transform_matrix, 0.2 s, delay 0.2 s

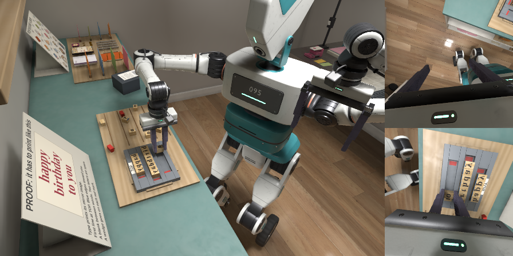R 421 -222 68, 0 0 -100, 90 -44 0, 29. L 280 265 335, 0 0 -100, 0 -100 0, 128. Base. Camera 928 330 779, -61 -48 -63, -64 76 5
right matrix: 0.442 0.897 0.001 0.421 0.897 -0.442 -0.003 -0.222 -0.002 0.002 -1.000 0.068; gripper: 0.029
left matrix: 1.000 0.000 0.002 0.280 0.000 -1.000 -0.001 0.265 0.002 0.001 -1.000 0.335; gripper: 0.128
base: 0.000 0.000 0.000

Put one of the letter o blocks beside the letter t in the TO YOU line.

right matrix: 0.439 0.898 0.000 0.421 0.898 -0.439 -0.003 -0.222 -0.002 0.001 -1.000 0.047; gripper: 0.000
